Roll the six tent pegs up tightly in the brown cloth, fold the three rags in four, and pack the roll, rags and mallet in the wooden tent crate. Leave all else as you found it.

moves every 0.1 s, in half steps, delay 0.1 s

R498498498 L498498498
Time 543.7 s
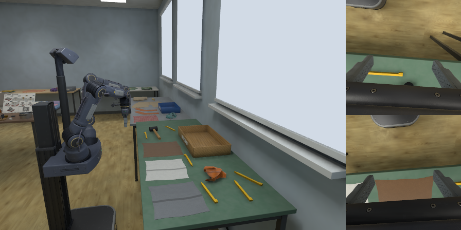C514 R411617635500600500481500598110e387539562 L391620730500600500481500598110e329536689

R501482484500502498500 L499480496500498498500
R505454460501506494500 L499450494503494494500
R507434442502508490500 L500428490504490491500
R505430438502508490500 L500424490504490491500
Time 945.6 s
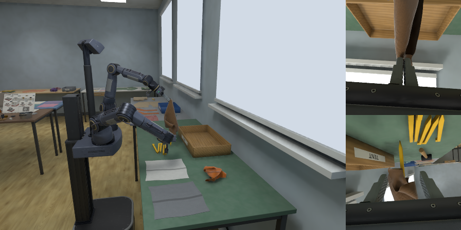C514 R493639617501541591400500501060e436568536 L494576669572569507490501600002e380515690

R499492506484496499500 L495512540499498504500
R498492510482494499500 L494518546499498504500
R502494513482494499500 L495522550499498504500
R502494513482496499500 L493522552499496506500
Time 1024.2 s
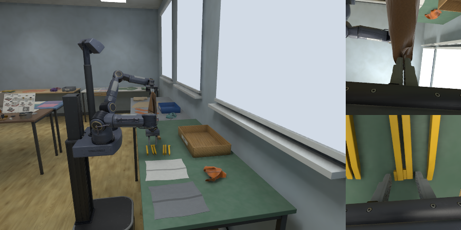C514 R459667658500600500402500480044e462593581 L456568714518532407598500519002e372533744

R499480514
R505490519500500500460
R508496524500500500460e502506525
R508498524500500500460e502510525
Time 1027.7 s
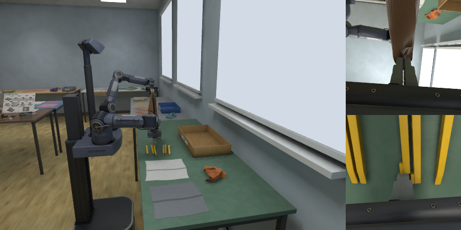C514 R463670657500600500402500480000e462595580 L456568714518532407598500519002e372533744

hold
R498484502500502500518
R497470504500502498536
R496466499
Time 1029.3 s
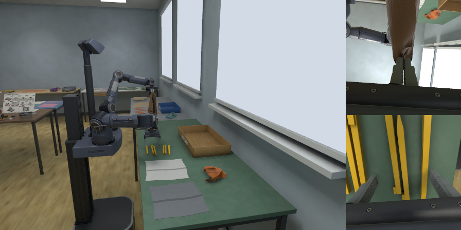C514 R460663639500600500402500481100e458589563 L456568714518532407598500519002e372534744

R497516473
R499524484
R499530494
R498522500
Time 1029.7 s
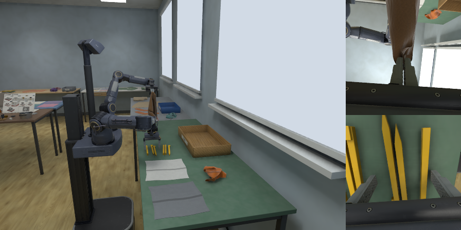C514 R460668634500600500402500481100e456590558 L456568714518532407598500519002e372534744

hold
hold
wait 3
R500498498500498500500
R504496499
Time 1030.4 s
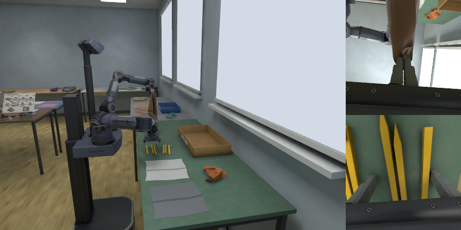C514 R460670634500600500402500481100e456591559 L456568714518532407598500519002e372534744

R504494501
R504494501e500506498
R504496501
R504496499
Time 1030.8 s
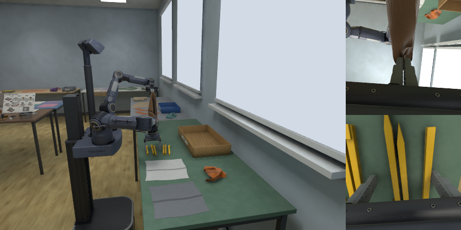C514 R461669635500600500402500480100e456591559 L456568714518532407598500519002e372534744

R504494501
R504494501
R502494500
R502494498
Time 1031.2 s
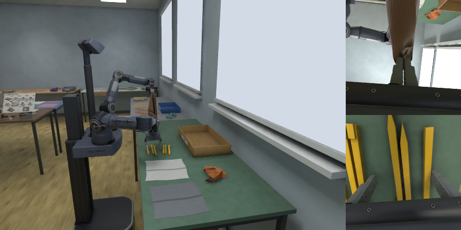C514 R462668635500600500402500480100e456591559 L456568714518532407598500519002e372534744

R502494498
R504494499
R504494501
R502494500
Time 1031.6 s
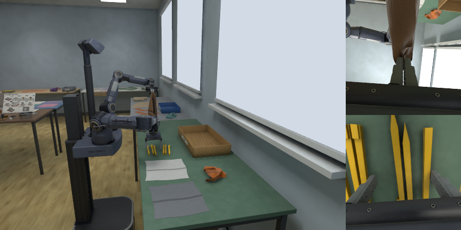C514 R463667635500600500402500480100e456591559 L456568714518532407598500519002e372534744

hold
R500498498
hold
hold
R490498500500500500497
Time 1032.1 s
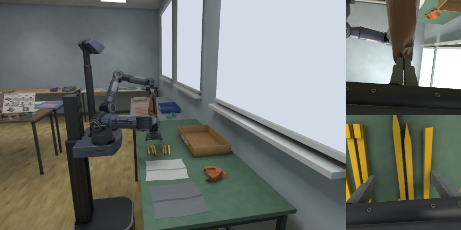C514 R464667635500600500402500480100e456590559 L456568714518532407598500519002e372534744

R484500501
R484504499
R488510500
R492516499
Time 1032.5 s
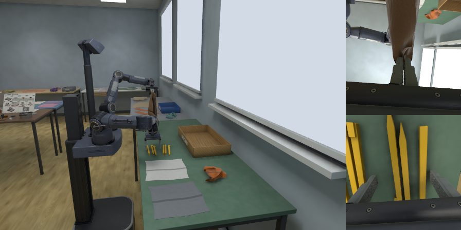C514 R461667635500600500402500480097e457590559 L456568714518532407598500519002e372534744

R496516499
R498510498
hold
hold
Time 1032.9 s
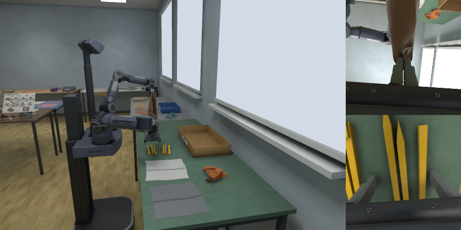C514 R461670635500600500402500480097e457592560 L456568714518532407598500519002e372534744

hold
R498498500502500500488
hold
R498500498500500500500
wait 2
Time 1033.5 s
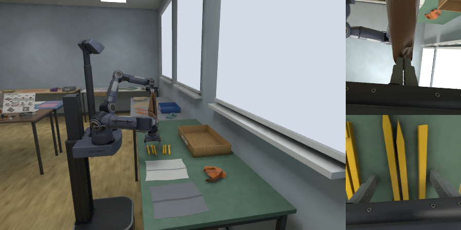C514 R461670635500600500402500480097e457592559 L456568714518532407598500519002e372534744

R498498500
R498498500500500500489
hold
hold
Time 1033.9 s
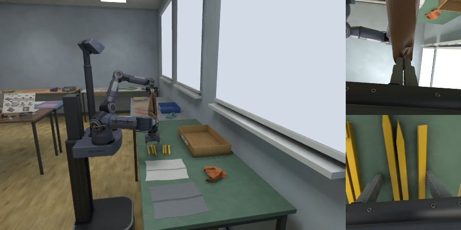C514 R461670635500600500402500480074e457592559 L456568714518532407598500519002e372534744

hold
R498500498500500500490
hold
hold
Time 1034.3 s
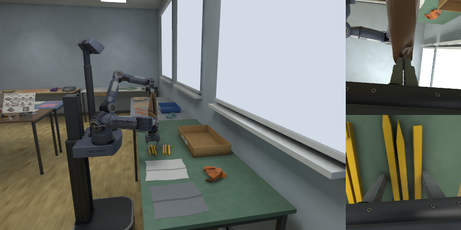C514 R461670635500600500402500480064e457592559 L456568714518532407598500519002e372534744

R498498500
R498498500500500500489
hold
hold
hold
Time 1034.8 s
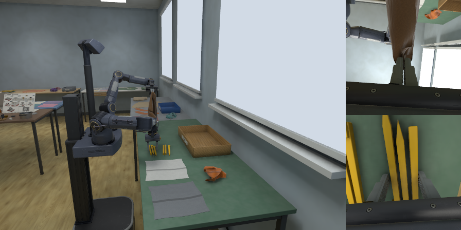C514 R461670635500600500402500480053e457592560 L456568714518532407598500519002e372534744

R500498498500500500489
hold
R498498500
hold
R498500500500500500490
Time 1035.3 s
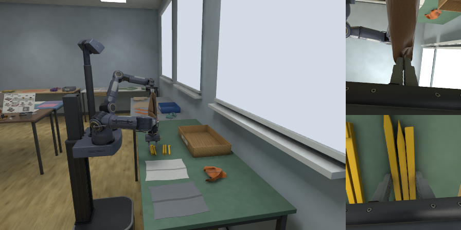C514 R461670635499600500402499480042e457592560 L456568714518532407598500519002e372534744

hold
R498500498
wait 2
R498500498500500498507
Re500508500
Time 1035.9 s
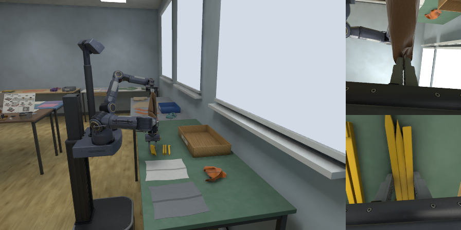C514 R461670635500600500402500480036e457592560 L456568714518532407598500519002e372534744

R498500498500500500500
hold
hold
hold
hold
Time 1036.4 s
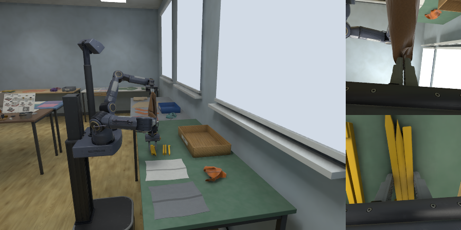C514 R461670635500600500402500480036e457592559 L456568714518532407598500519002e372533744

R498500500500500500510
hold
hold
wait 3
R498478498502500498503
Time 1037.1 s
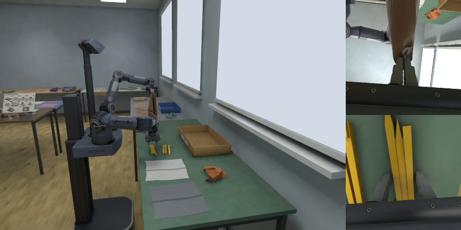C514 R461670635500600500402499480046e457593560 L456568714518532407598500519002e372533744

R500460498502500498507
R509454498
R516462499500502500510e498482502
R529472499500504500500e499490504
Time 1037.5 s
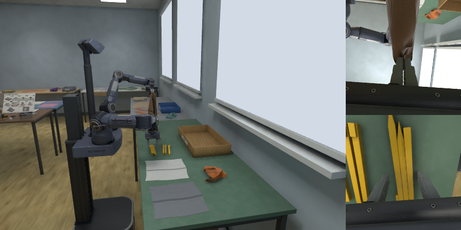C514 R462664635500600501402500480053e456588558 L456568714518532407598500519002e372533744

R539478499500506500506e500496500
R543480498500506500500e501498504
R545482498500506500505
R545484498500506500500
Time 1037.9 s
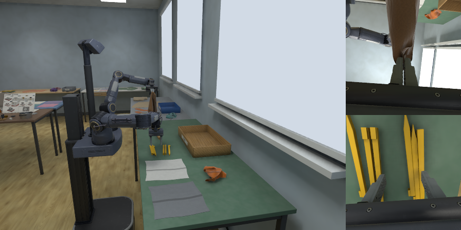C514 R469659635500600500401500484065e456587559 L456568714518532407598500519002e372534744

R545486498500506500500
R545492498500508498500
R545500500500510498500e506512511
R547504500500510500500
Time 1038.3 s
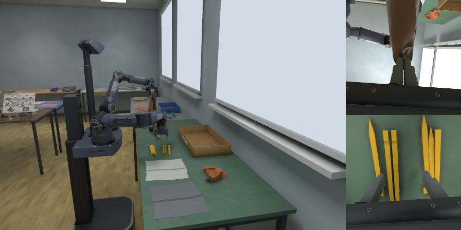C514 R479656635500600501401500489070e456585561 L456568714518532407598500519002e372534744

R543504500500510500503
R527502499
R508500499
hold
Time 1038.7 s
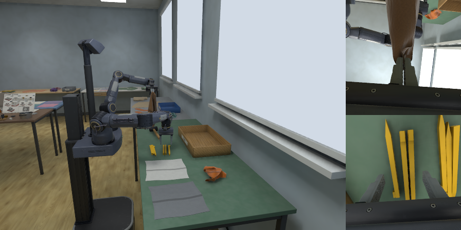C514 R488657635500600500400500495070e458587563 L456568714518532407598500519002e372534744

R498498500500500500503
hold
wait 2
R498502498
R498506498
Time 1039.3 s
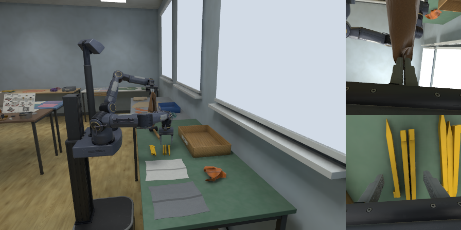C514 R488657635500600500400500495073e458587564 L456568714518532407598500519002e372534744

R498510498
R498510500
R498510500
R498510498
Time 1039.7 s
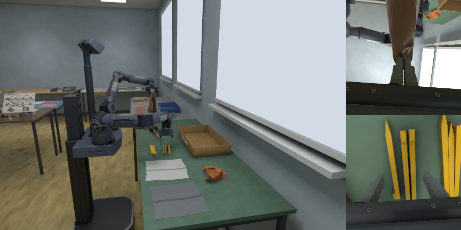C514 R488659635500600500400500495073e458588564 L456568714518532407598500519002e372534744

R498512498
R498512498
R498510498
R498508500
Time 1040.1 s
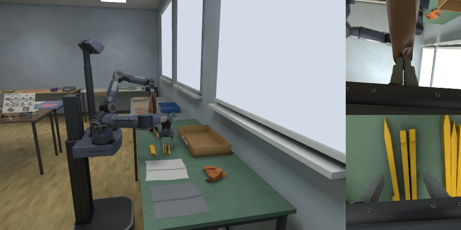C514 R488662635500600500400500495073e458589564 L456568714518532407598500519002e372534744

R498510500
R498510500
R498510498e500516498
R498510498
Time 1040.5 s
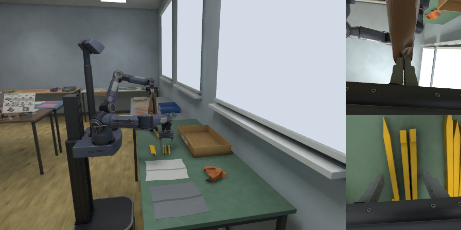C514 R488664635500600500400500495073e458591564 L456568714518532407598500519002e372534744

R498510498
R498510500
R498512500
R498512498
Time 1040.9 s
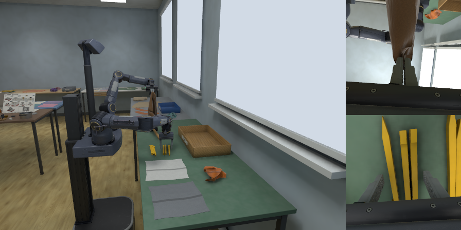C514 R488666635500600500400500495073e458593564 L456568714518532407598500519002e372534744

R498510498
R498510498
R498510500
R498506500
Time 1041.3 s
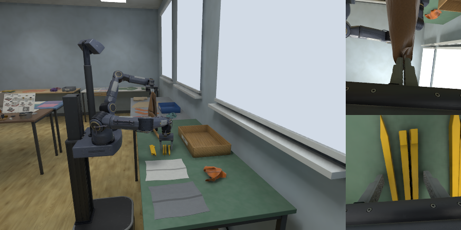C514 R488669635500600500400500495073e458594564 L456568714518532407598500519002e372534744

hold
hold
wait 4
R498498498500500498494
hold
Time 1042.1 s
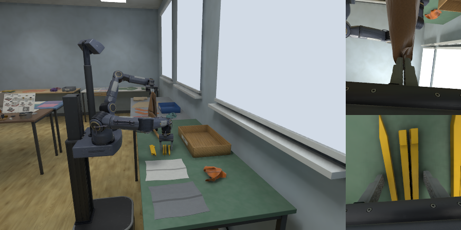C514 R488670635500600500400500495073e459595564 L456568714518532407598500519002e372534744

hold
hold
R498498500
hold
hold
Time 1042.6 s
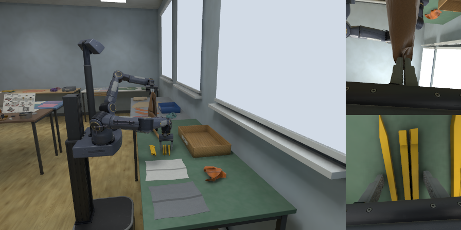C514 R488670635501600500400501495069e458594564 L456568714518532407598500519002e372534744

hold
R498500498500500500494
hold
R498498500500500500497
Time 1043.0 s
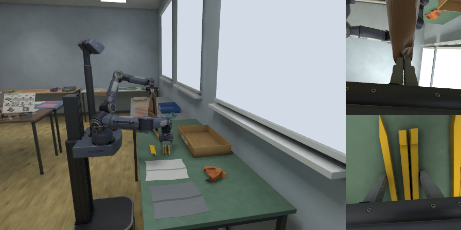C514 R488670635501600500400501495061e458594564 L456568714518532407598500519002e372534744

R498498500
R498498500500500500494
hold
R498498498500500500494
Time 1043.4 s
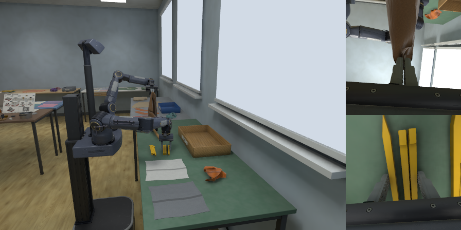C514 R488670635500600500400500495052e458594564 L456568714518532407598500519002e372534744

hold
R498498498500500500494
hold
R498500500500500500495
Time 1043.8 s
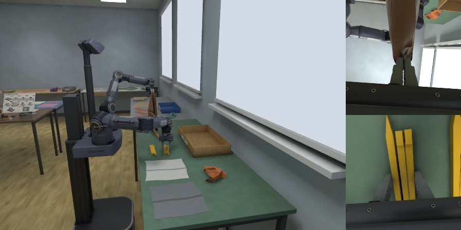C514 R488670635500600500400500495040e458594564 L456568714518532407598500519002e372534744

hold
R498500500500500500494
hold
hold
hold
R498500500500500500505
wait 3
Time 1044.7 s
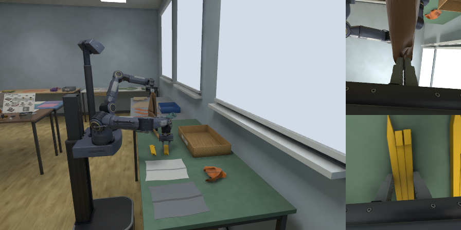C514 R488670635500600500400500495035e459594564 L456568714518532407598500519002e372534744

hold
hold
hold
hold
hold
hold
hold
hold
hold
hold
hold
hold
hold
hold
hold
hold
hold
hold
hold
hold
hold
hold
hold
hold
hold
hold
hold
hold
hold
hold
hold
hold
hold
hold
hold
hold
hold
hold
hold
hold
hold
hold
R498500498500500500504
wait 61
R498500498500500500492
hold
hold
hold
hold
hold
hold
R498488500
R498474500
R498466500
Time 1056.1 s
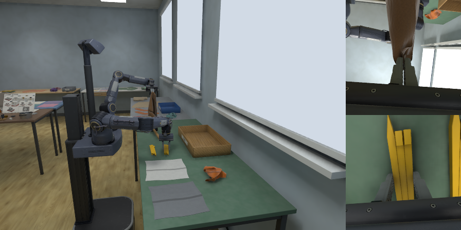C514 R488668635500600500400500495035e458594564 L456568714518532407598500519002e372534744

R498468500e498488498
R494474499e498492498
R486480497e497492493
R478486498500498500500e497492493
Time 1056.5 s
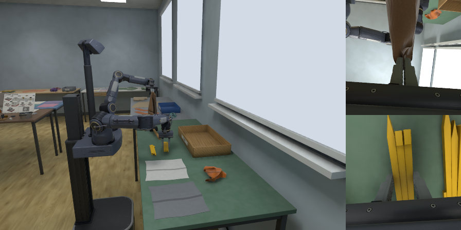C514 R487663635500600500400500495035e458591564 L456568714518532407598500519002e372534744

R472492499500496500500e497494493
R468494498500494500500e496496489
R470494497
R470496497500496500500
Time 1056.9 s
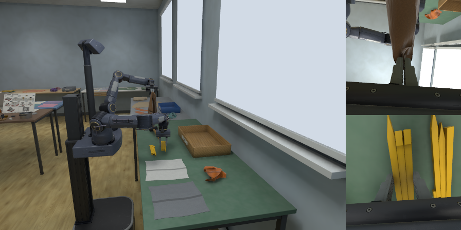C514 R481661635500600500400500492035e457589562 L456568714518532407598500519002e372534744

R470496499500494500500
R470496499500494500500
R470496499500496500500
R468500496500496500500
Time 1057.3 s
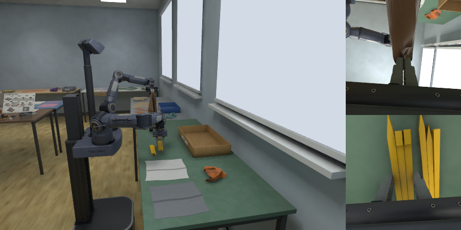C514 R475660635500600500401500488035e457587560 L456568714518532407598500519002e372534744

R468502496500496500500e498506491
R470502497500496500500
R470504497500494500500
R470504497500494500500
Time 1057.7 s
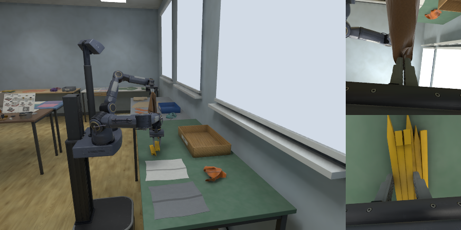C514 R469661635501600500401501485035e456588559 L456568714518532407598500519002e372534744

R468504496500496500500
R470504497500496500500
R472504497502494500500
R482500499
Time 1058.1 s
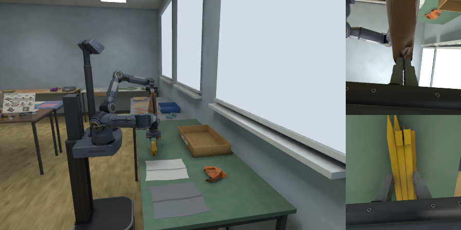C514 R463662634501600500402501482035e456587558 L456568714518532407598500519002e372534744

hold
hold
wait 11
R498502500
R498504500
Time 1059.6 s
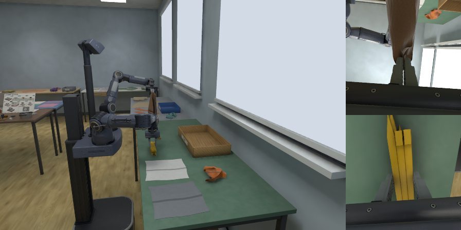C514 R461662634501600500402501481035e455587557 L456568714518532407598500519002e372534744

R498504500
R498504498e502514502
R496504497498500502500e503512505
R496506499
